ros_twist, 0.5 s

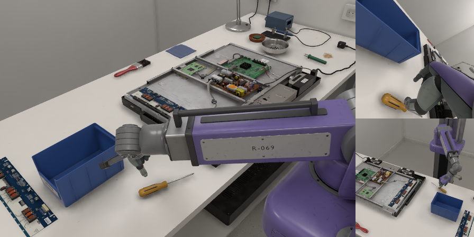R 536 212 898, -13 -22 -97, 88 -47 -1, 25, tips 15 17 122, 16 77 123, 6 36 87, -9 31 78, -18 32 70. Camera -45 626 1596, 57 -56 -59, -71 -70 -2

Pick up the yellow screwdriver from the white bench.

twist: {linear: {x: -0.034, y: 0.060, z: -0.037}, angular: {x: -0.03, y: -0.01, z: 0.27}}
gripper: {position: 0.025}
thumb: {thumb_x: 0.000, thumb_y: 0.000, thumb_z: 0.000}
index: {index_x: 0.000, index_y: 0.000, index_z: 0.000}
middle: {middle_x: 0.000, middle_y: 0.000, middle_z: 0.000}
ring: {ring_x: 0.000, ring_y: 0.000, ring_z: 0.000}
little: {little_x: 0.000, little_y: 0.000, little_z: 0.000}
